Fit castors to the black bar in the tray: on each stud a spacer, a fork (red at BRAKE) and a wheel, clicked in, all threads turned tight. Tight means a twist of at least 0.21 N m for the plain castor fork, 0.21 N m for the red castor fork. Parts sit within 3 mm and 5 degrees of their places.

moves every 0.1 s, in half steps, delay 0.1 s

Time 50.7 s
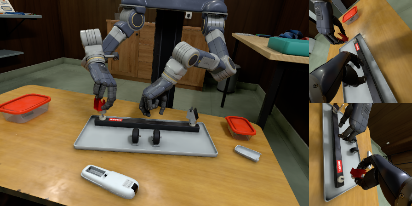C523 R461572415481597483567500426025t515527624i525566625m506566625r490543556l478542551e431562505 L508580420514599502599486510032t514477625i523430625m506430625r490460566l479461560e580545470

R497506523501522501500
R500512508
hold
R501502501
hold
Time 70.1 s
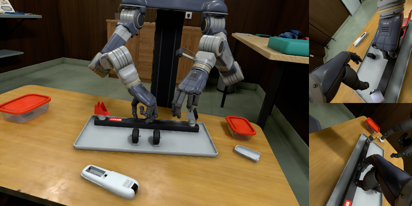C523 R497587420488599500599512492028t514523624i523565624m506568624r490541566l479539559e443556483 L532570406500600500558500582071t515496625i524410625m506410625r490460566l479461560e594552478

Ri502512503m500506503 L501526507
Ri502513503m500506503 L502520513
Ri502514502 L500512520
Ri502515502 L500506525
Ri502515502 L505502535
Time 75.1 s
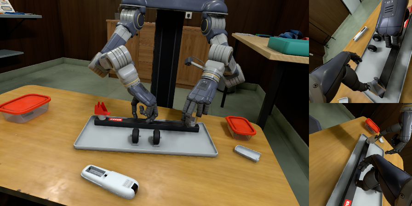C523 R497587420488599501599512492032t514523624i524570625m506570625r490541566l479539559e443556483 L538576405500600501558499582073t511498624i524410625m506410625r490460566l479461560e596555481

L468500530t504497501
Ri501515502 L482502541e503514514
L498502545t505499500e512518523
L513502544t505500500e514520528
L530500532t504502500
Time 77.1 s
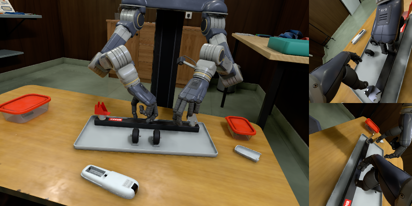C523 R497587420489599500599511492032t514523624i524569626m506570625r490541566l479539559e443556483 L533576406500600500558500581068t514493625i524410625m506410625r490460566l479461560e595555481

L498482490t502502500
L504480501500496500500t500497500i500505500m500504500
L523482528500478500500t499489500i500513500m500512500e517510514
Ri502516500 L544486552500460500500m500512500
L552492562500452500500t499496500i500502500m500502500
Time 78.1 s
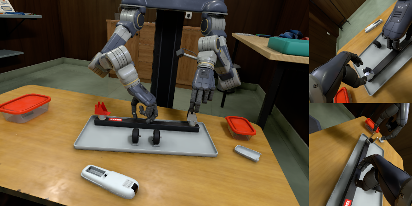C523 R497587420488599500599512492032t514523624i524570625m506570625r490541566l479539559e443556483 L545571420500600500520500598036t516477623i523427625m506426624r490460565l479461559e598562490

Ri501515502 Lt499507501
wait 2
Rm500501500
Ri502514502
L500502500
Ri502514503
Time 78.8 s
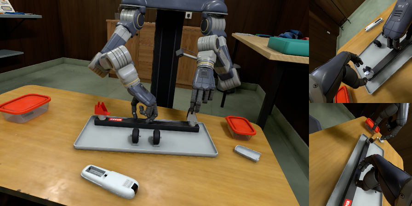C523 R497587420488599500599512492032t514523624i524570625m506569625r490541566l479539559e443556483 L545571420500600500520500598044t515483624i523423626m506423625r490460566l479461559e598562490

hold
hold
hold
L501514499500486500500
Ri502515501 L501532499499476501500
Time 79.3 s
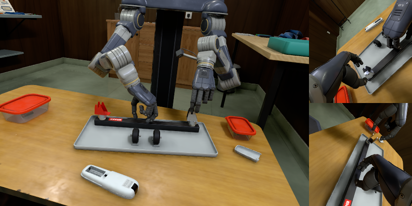C523 R497587420489599500599511492032t514523624i524569626m506570625r490541566l479539559e443556483 L545572420500600500516500599045t515483624i523423626m506423625r490460566l479461559e598563491

L500548500499482501500
L501552501500494500500t500496500i500506499m500504500
L503534500t500488500i500513499m500512500
Lt500488500i500513500m500512500
Ri501515501 Lt500492500i500507500m500508500
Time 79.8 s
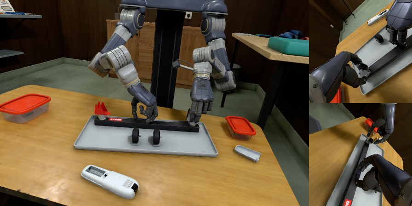C523 R497587420489599500599511492032t514523624i524570626m506570625r490541566l479539559e443556483 L545582420500600500509500600028t515475625i524432626m506432626r490460566l479461559e596567496

Lt501491498i499503499m500503498r500500499l500500499
L499500501t502475492i498510496m499510495r500500497l500500497
Ri502515501 Lt504462483i498518493m499517491
Li498519493r500500497l501499497
Lt505461482i498522492m499521491r500500497l501499498
L500498500500508500500l501499498
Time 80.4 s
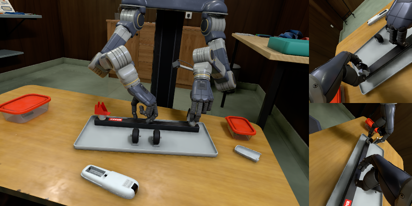C523 R497587420488599501599512492032t514523624i524570625m506570625r490541566l479539559e443556483 L545582420500600500509500600025t515472624i523433625m506433625r490460563l479460556e596567496

L500498500500518500500r500500497l500500498
L500498500500540500500l500500498
Ri502515502 L500500500500562500500r500499497l500500498e533490501
L500500500500574500500
L500498500500578500500r500499498l500499498
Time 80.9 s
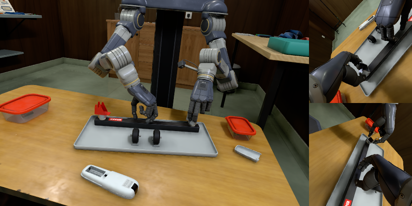C523 R497587420488599500599512492032t514523624i524570625m506570625r490541566l479539559e443556483 L545582420500600500544500590025t515473624i524433625m506433625r490460559l479460553e602565496

L500500500499578501500
L500500500499580501500r500499498
L499498501500580500500
L499498501500580500500
Ri501515503 L499498501501578501500m500518492r499498499
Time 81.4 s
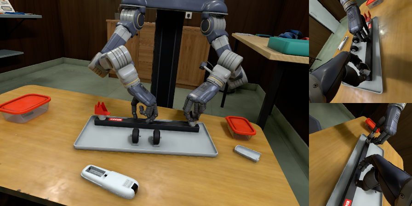C523 R497587420488599501599512492032t514523624i524570625m506570625r490541566l479539559e443556483 L545582420501600500593500537024t518473624i524433625m505434625r490458556l478459551e606556487

L499498501501570501500
L499498504499550501500t498461482i497523492m500516493
L500498506499530501500
L500498506501516501500t494461481
Ri502515501 Lt493461482i500525491
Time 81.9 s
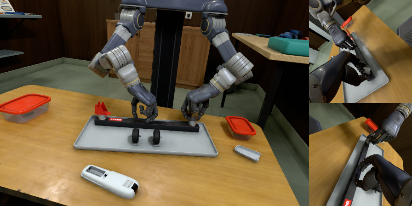C523 R497587420489599501599511492032t514523624i524570626m506570625r490541566l479539559e443556483 L545582419499600499600501492023t523472624i521431625m505436625r490457556l478459551e604550479

hold
Lt491462482
R497518503t501496501i501520500m500504500 Lt496471489i499519494m500511495
R499510504t501488501i501530498m500513500 Lt497489497i499506498m500504498
R497500503t501485500i500537496m500516500 Lt500501500i499499500m500499500
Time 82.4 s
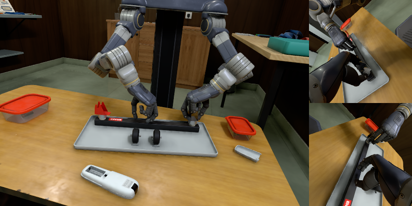C523 R497587420488599501599512492035t515521624i524571626m506572625r490541566l479539559e443556483 L545582419499600500600501491024t523473624i523432626m506436625r490457556l478459551e604550479

R500476497501508504500t500488500i500536495e493486490 Lt500502500i499498500m500498500
R500456492500518503500 Lt500503500i500497500m500497500
R496452482497534500500i500491501 Lt500503500i500496500m500496500
R494468472497548497500i500480504 L500498503t497506500i501494500m500494500r500501502l500501502
R493486465497558494500i500480504 L501492501t495512500i501488500m500486500r500502506l500501503
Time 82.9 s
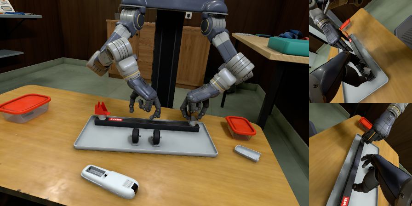C523 R496579417488599503596512474072t515507625i524602623m506586625r490541566l479539559e442553481 L545581420499600500599501490033t523477624i522427626m506432625r490457556l478459551e604550479

R494496463497562494500 L500482500t494516500i501485500m500483500r500502504l501503504e506488494
R494498463496564496500i500496500 L500464500t495512500i501491500r500503504l501501505
R494498463496564496500 L500452503m501493500r500502504
R493498462496564496500 L500458503t498502500l500500503
R494500463494562497500 L499474501
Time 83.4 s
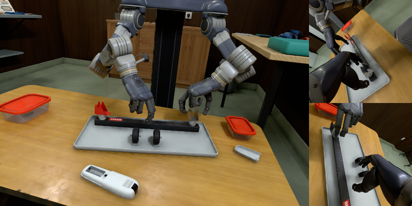C523 R494578407496600506565507424064t515507625i524587625m506586625r490541566l479539559e444557483 L545573420499600500599501490064t516493624i524413626m506414625r490461563l479461557e605546477

R497500463493562499500e516504496 L500488500t499500500r500500502l500500502
R495498465493562499500e515500490
R495498468493558499500e521498487 Lr500499501l501500501
R497500472493550499500e522498486 Lr500499501
R498500482496534499500 L500500503499500499500
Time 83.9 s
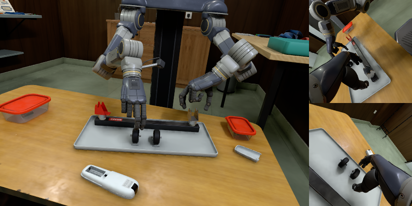C523 R493578397499600502519502402064t515507625i524587625m506586625r490541566l479539559e448557481 L545571420499600500599501490064t515493624i524413626m507414625r490461565l478461559e605545476

R498498490499518499500
R499498499500508500500
hold
hold
hold
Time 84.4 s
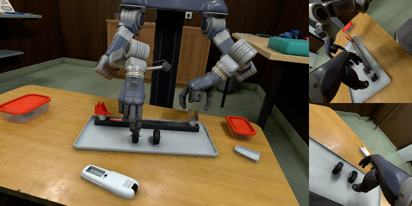C523 R493578394500600500501500400064t515507625i524587625m506586625r490541566l479539559e451557480 L545571420500600500599500490064t515493624i524413626m507414625r490460566l479461560e605545477

hold
hold
L501498501
hold
R500498500 L500498503
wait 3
R500514503
R500530503499498501500
R500544503
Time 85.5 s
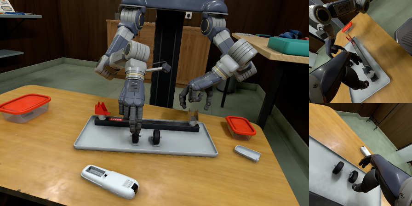C523 R493581394500600500502500400064t515507625i524587625m506586625r490541566l479539559e451558481 L545571420500600500599500490064t515493624i524413626m507414625r490460566l479461560e605545477

R499546501
R499530501
hold
hold
Rt500503500i500495500m500496500
Rt500511500i500487500m500488500
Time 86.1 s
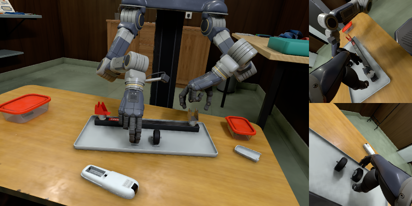C523 R493588394499600500502500400064t515507625i524587625m506586625r490541566l479539559e451561484 L545571420500600500599500490064t515493624i524413626m507414625r490460566l479461560e605545477

Rm500488500
Rt500510500i500488500m500488500
Rt500510500i500497500m500495500
Rt500504499m500499499
Rt501513498i499495499m500495498r500500497l500501498
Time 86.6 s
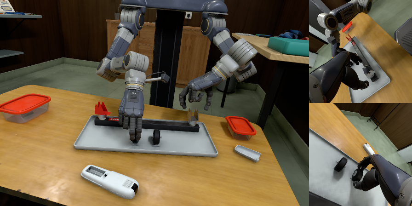C523 R493588394499600500502500400044t515516625i524575626m506575626r490541566l479539559e451561484 L545571420500600500599500490064t515493624i524413626m507414625r490460566l479461560e605545477

Rt502520495i498489498m500490496l501500497
Rt502521495m500489497r500500497
Rt502523495i499486498m500487497r500500497l501500497
Ri499486497r500500497
Rl500500498
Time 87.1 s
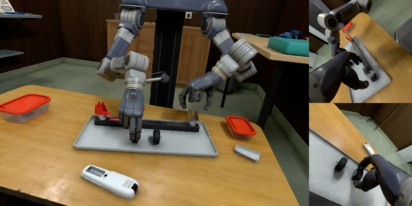C523 R493588394499600500502500400041t515518624i524575626m506574625r490540562l479539556e451561484 L545571420500600500599500490064t515493624i524413626m507414625r490460566l479461560e605545477

Rr500500497l500500498
R501498501
R501492501r500501497l500501498
R501480501 L500498500500498500500
R499454501 L496498499500494500500
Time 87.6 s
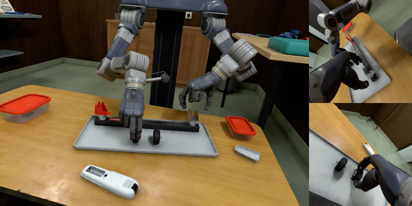C523 R493587394499600500502500400041t515518624i524574625m506574625r490541558l479540553e451560483 L545571420500600500599500490064t515493624i524413626m507414625r490460566l479461560e605545477

R499430501r499501498l500501499 L490498493500486500500
R501414501e491464466 L476498485500466500500
R501408501e491458460 L463498475500448500500
R499414501e495460465 L453500468500436500500
R497428503501498499500e497466472 L449500464500428500500
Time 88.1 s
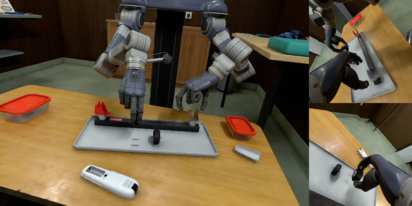C523 R493566395499600499502499400041t515518624i524574625m506574625r490542556l478541552e450551475 L539571415500600500598500521064t515493624i524413626m507414625r490460566l479461560e603548477

R492454509501488499500 L447498465500426500500
R480478517500476500500 L447498465499426499500
R462490527500458500500 L447498462499426499500
R447498537500442500500 L447498462497426500500
R440500544500434500500 L447500462497426500500e440480472
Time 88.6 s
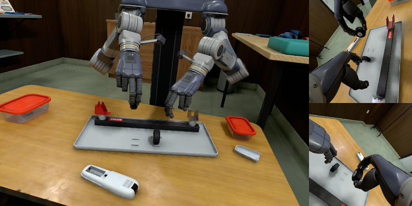C523 R487558399500600500527500404041t515518624i524574625m506574625r490542556l478541552e442551478 L525571405500600501562499579064t515493624i524413626m507414625r490460566l479461560e592547473

R438498546500430500500 L449502464499426499500e429472470
R440498544500428500500r500501499l500501499 L452516467499430499500e422474477
R440500544500428500500 L457530472499438499500
R440500547500430500500 L472532481500458500500
R441498546500430500500 L487522490499478501500
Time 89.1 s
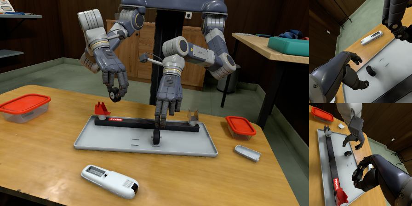C523 R470558411500600499580500440041t515518624i524574625m506574625r490543556l478542551e432550485 L511576396500600501504499600064t515493624i524413626m507414625r490460566l479461560e573541468

R445498542501434501500 L499510496
R452502537501442501500e469466500 L501504501499498499500
R468518527501460501500e469474509
R483530514500478500500e485494510 L500498503500500500500
R494530506
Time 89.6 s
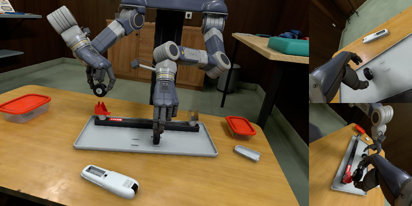C523 R457561420500600499599500486041t515518624i524574625m506574625r490543555l478542551e425545487 L511578395500600500498500600064t515493624i524413626m507414625r490460566l479461560e572542468

R499522501
R501510501
hold
R501498501
hold
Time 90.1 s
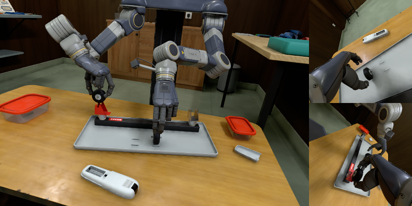C523 R457565420500600499599500488041t515518624i524574625m506574625r490543555l478542551e425546488 L510578395500600500498500600064t515493624i524413626m507414625r490460566l479461560e572542468

R501500501
R501512501499502501500
R501526501499506501500
R501530501499504501500
R501528501t503524494
R501522501
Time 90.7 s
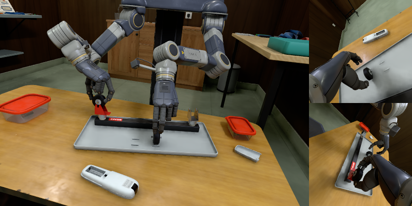C523 R457571420500600499599500486041t515518624i524574625m506574625r490543555l478542551e427550490 L510578395500600500498500600064t515493624i524413626m507414625r490460566l479461560e572542468

R501516501
R501508501
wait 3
Rt504535489i497481495m499482494r500500501l501500501
R500500503t505545483i497475493m499477491
R500510503t505546481i497475492
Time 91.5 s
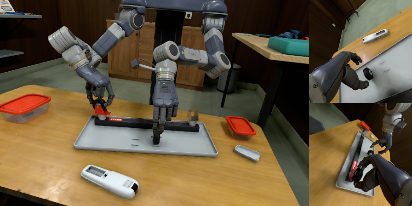C523 R457574420499600499599500486040t516518624i524574625m506573625r490542556l478542551e427551491 L510578395500600500498500600064t515493624i524413626m507414625r490460566l479461560e572542468

R501520501t505547481i497473492m500476490r500501500
R501528501t506547481r500501499l500500499
R501536501
R500540503
R500540503
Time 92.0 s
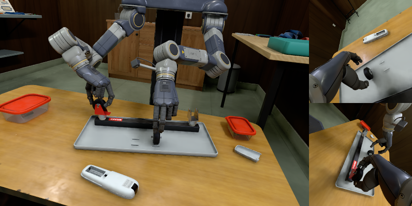C523 R457575420500600497599500486040t515518624i525573625m507573625r490543556l478542551e427551491 L511578395500600500498500600064t515493624i524413626m507414625r490460566l479461560e572541468

hold
R500538503
R500526503
R500512503
R500500503
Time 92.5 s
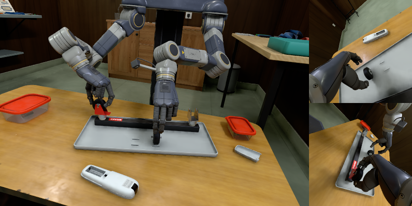C523 R457574420499600498599500486040t515518624i525573625m507573625r490543556l478542551e427551491 L511578395500600500498500600064t515493624i524413626m507414625r490460566l479461560e572542468

R500486503
R500478503
R503474503
R503482503
hold
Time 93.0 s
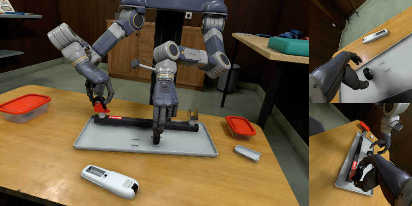C523 R457571420499600499599501486040t515519624i525574626m507573626r490543556l478542551e427550490 L511578395500600500498500600064t515493624i524413626m507414625r490460566l479461560e572542468

R501492501 L501500501
Re496494501
hold
hold
R501504501500500497500t504544483i496475493 L501514501
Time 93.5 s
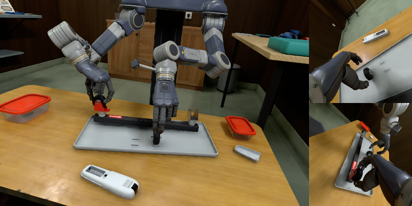C523 R457570420499600499599501486040t515519624i525574626m507573626r490543556l478542551e426549490 L510578395500600500498500600064t515493624i524413626m507414625r490460566l479461560e572541468

R501512501t503538487i496478494m498479492 L500530503499502501500
R501514501t503535489i496481495m498481493 L500542503
R500508503t503532491i497482496m499483494 L503546503
R501502501t504530492i498483496m500484495 L503530503
Rt504528493i498484496m500485495
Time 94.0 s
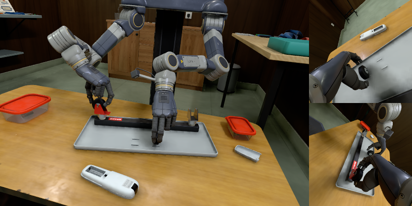C523 R457574420500600499599500486040t514518624i525573626m506573626r490543556l478542551e427551491 L510588395500600500499500600064t515493624i524413626m507414625r490460566l479461560e572545471

Rt503528493i497485496m500486495
R503498503499500501500t502521496i498489498m500490497 Lt500496500i500503500m500504500
Rt501507499i500496499m500497499 Lt500488500i500511500m500512500
R501498501t500499500i501501500m500501500 Lt500488500i500511500
Rt500499500i500502500m500503500 Lt500489500i500512500m500512500
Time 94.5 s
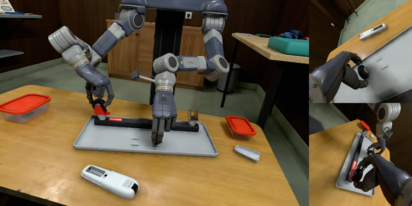C523 R457574420499600498599500486043t515516624i525574626m505573626r490543556l478542551e427551491 L511588395500600500498500600047t515484624i524422626m507423625r490460566l479461560e572545471

Rt500498500i500503500m500504500 Lt500490500i500511500m500503500
Rt500497500i500504500m500505500 Lt500494499i499503499m500503499r500500499l500500499
Rt500491500i500509500m500509500r500498504l500498504 Lt501485497i499505498m499507497r500500497l500500497
Rt500494500i499507500l500499503 Lt502481496i498507498m499509497
Rt500497500m501505500r500498507l501498506 Lt502480495i499509498m500510497r500500497l501500497
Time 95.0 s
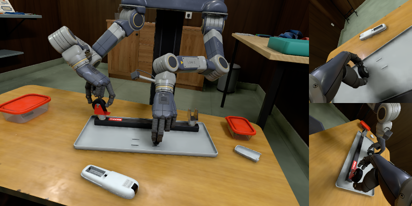C523 R457574420499600498599500486059t515508625i525582626m506582626r490542559l478541553e427551491 L511588395500600500498500600042t516482624i524425625m506425625r490460563l479461557e572545471

Rt500501500r500500504l500500503 Lt501480495i499510498m500510497r500500497l501499498
Rr500500502l500500503 Lt501478495i499513498m500513497l501499498
Rr500500502l500500502 Lr500500497l500499498
Rr500500502 Ll500500498
Rt500501500 Lt500477495r500499497l500500498
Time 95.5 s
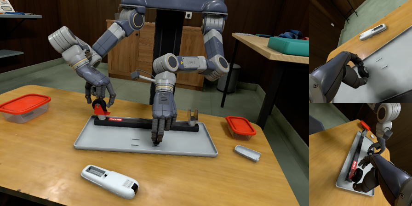C523 R457574420499600498599500486059t515509625i524583626m506584626r490541564l478540558e427551491 L511588395500600500499500600040t516481624i524427625m506426625r490460559l479460554e572545471

Rt500496500i499505500m500505500r500500502l501500501 Lt500484497i499507499m500509498l500499498
R500492503t500488500i499512500m500512500 Lr500499498l500499498
R500484503 Lr500499498
R500462503r500499501l500499501 Lt500484497l500499499
R497440509500502500500
R485424524501506499500e469468503 Lr499498499
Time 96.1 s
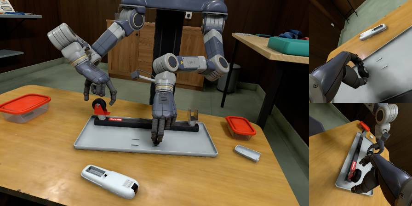C523 R457568421499600498599500486082t514498625i523595626m507595626r490540566l479539559e426548490 L510588395500600500499500600041t516481624i524427625m506425625r490459556l478458551e572545471

R471418541503510500500e447454523
R464432551503512500500e441456540 Lt500483496m500510497
R465452553501512499500e448466550 Lt500484497
R475474540501508499500e465478539
R487488521e482486521 Lt500482496i498509498m501511497
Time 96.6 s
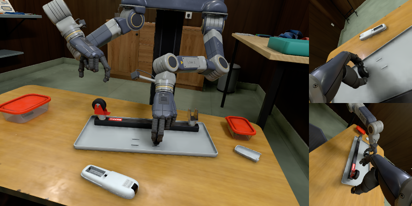C523 R448551432500600499597500476083t514497625i523595626m507596626r490540566l478539559e412539500 L510588395500600500499500600040t516481624i524427625m506425625r490457556l478458551e572545471

R496496507e493494507 Lt500484497i498507498m501510497
Re499498501
Li499507499
Lt500482496i499508499m500511497
R501500501500502500500 Lt500478495i499510498m500512496
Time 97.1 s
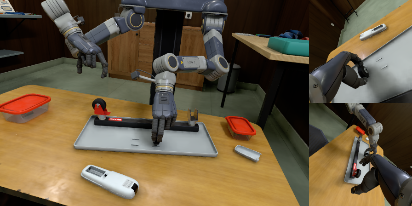C523 R447550433500600500597500476083t514497625i523595626m507596626r490540566l478539559e411538501 L511588395500600500498500600041t515482624i524427625m507425625r490457556l478458551e572545471

L501492501t500480496i498509498m500511497
L501478501t500484497i498507499m500509498
L500448500
L500422500
L501406501i499507499e500460477
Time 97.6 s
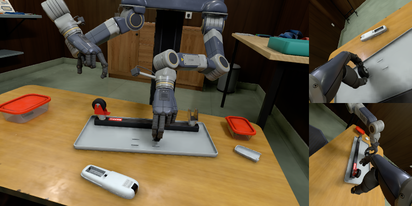C523 R447551433500600500597500475083t514497625i523595626m507596626r490540566l478539559e411538501 L510580395500600500499500600040t515482624i524427625m506425625r490457556l478458551e572542469

L501402501
L503414503
L504434507
L521462518500496500500
L543484533500492500500
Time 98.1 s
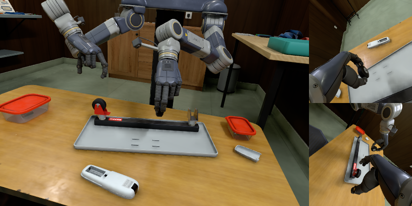C523 R447551433500600500597500475083t514497625i523595626m507596626r490540566l478539559e411538501 L511558395500600500498500600040t515482624i524427625m506426625r490457556l478458551e573535465

L564496552500488500500t500483497m500510497
L577498564500484500500t501480496i499509498m500511497e561538521
L584500571503482500500t501478495i499510498m500512496
L584500571503482500500t501477495m500513496
L581500568501484499500
